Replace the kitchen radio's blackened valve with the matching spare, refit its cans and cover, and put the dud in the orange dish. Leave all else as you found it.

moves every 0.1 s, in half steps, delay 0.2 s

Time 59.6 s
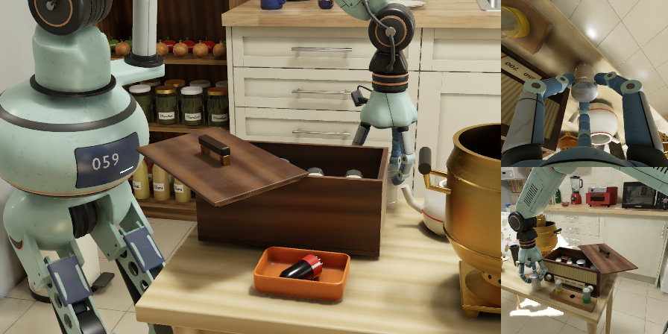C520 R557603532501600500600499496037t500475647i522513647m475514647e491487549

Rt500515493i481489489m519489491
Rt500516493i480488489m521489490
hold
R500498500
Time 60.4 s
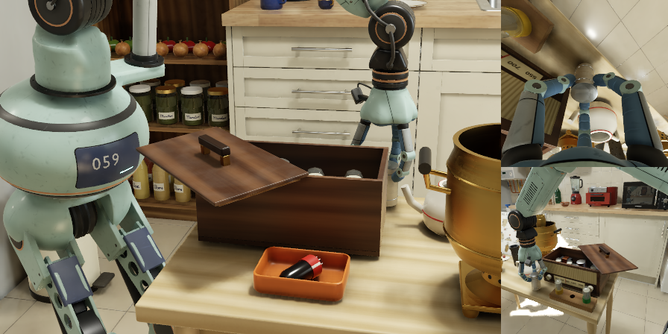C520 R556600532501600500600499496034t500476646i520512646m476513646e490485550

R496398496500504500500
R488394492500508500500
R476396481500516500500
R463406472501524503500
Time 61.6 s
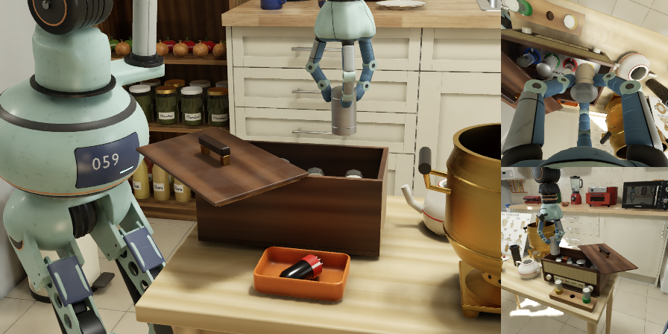C520 R532565515501600500583499445034t500476646i520512646m476513646e464458548

R463548475500524500500
R481560488
R493562496499504502500
R498560499
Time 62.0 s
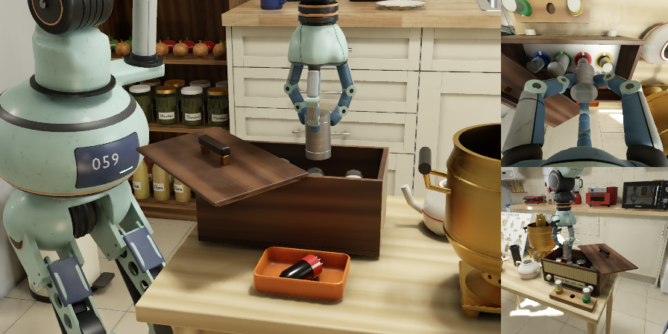C520 R524576509501600500572500431034t500476646i520512646m476513646e464460544

R500560500
R500556500
R499546502
R501532503
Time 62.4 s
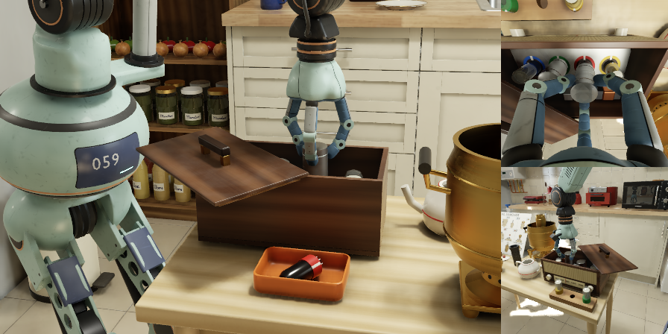C520 R523588509500600500572500430034t500476646i520512646m476513646e470466540

R500518500
hold
R500500500
hold
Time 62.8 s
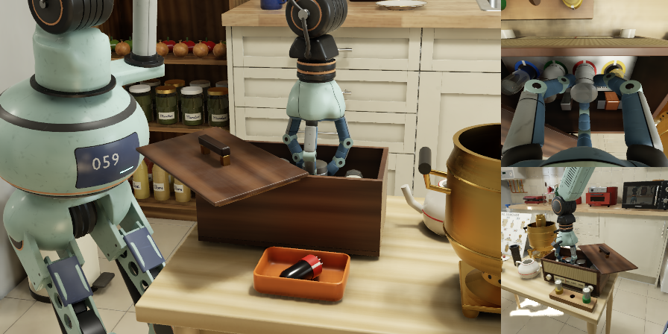C520 R524592509500600500572500430034t500476646i520512646m476513646e471468539

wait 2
Rt500508497i491495496m511494496
Rt500501500i499500500m501500500
Rt500498500i502501500m498501500
Rt500496500i503502500m497502500
Rt500492500i507503500m495503500
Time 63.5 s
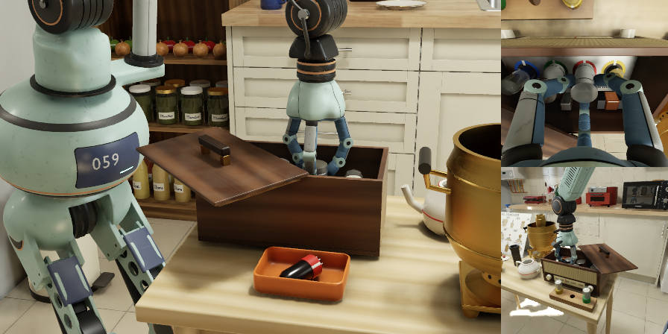C520 R524592509500600500572500430036t500475647i521513646m475514646e471468539

Rt500493500i507503500m495503500
Rt500496500i505502500m498501500
hold
Rm501499500
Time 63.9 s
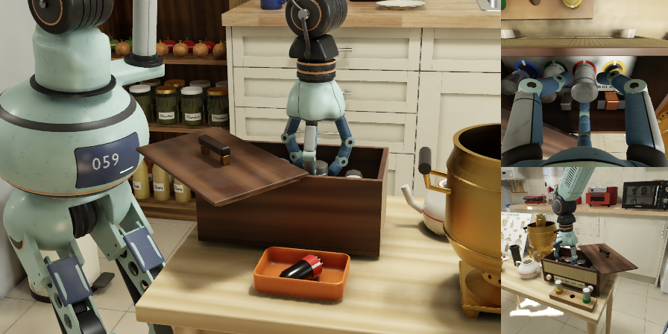C520 R524592509500600500572500430050t500467647i527516646m470517646e471468539

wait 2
R500486500t500495500i504503500m496502500
R500470500
R498446499501502498500
R494428499501508498500
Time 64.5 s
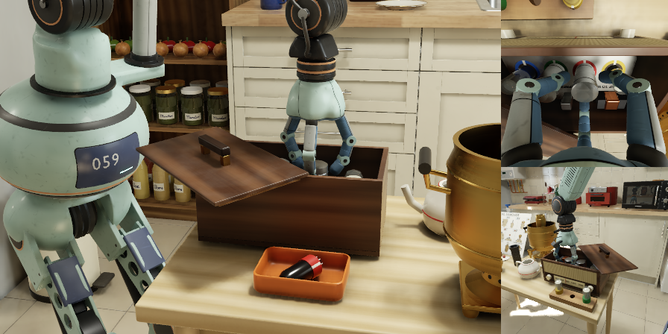C520 R524590509500600500572500430054t500465647i530517646m469517646e470467540

R484434496500520500500
R476450494502530501500
R471470492502536501500
R468484493502538501500
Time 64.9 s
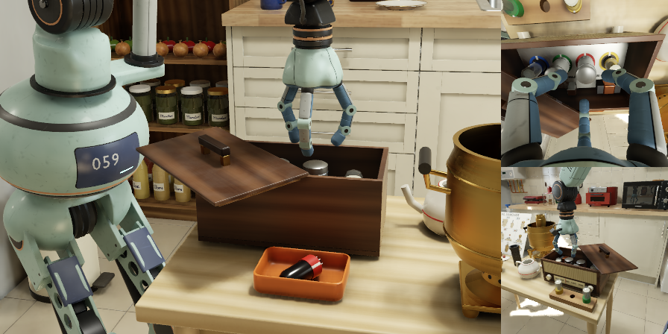C520 R521577508501600500564499423059t500462647i532519646m467518646e463459543

R470492494502538501500
R471492494502538501500
R470494494502538501500
R470494494502538501500
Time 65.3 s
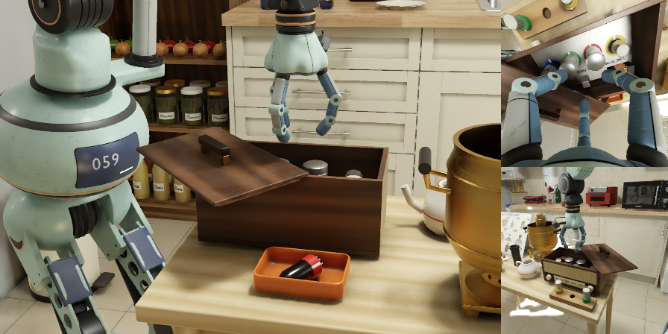C520 R514573507501600501539501408059t500462647i533519646m467519646e458456544

R470492494501536498500
R470492494501536498500
R470492494502538501500
R470494494502538501500
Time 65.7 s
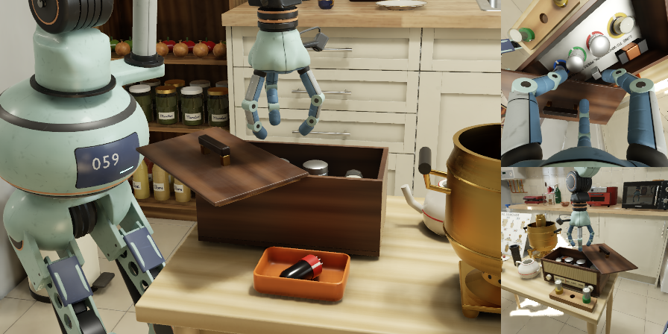C520 R508572506502600502512502401059t500462647i533519646m467519646e454453545

R470494494502538501500
R469492495502538501500
R470492494502538501500
R470492494502538501500
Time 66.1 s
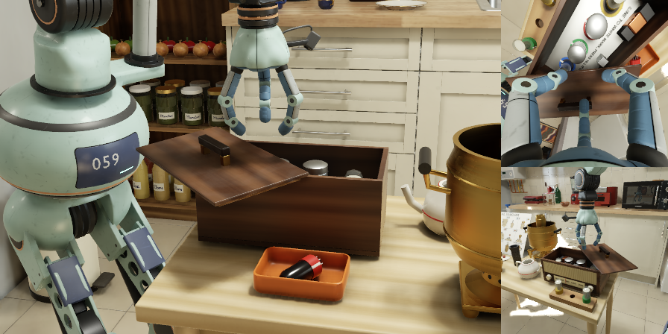C520 R500570504503600503479504402059t500462647i533519646m467519646e450451545

R470494494501536498500
R471494494501536498500
R470492494502538501500
R469492495502538501500
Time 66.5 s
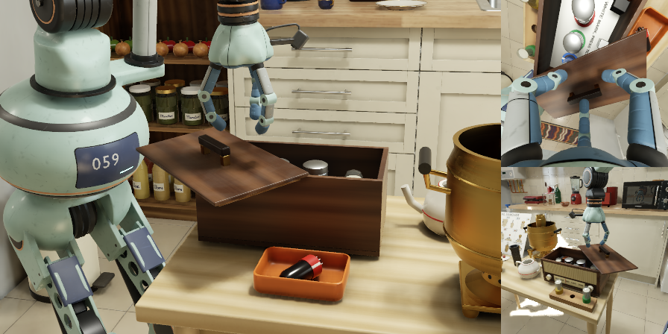C520 R494569503505600503453505412059t500462647i533519646m467519646e446449546

R469494495502538501500
R470492494502536501500
R470494494502536501500
R471494494502536501500
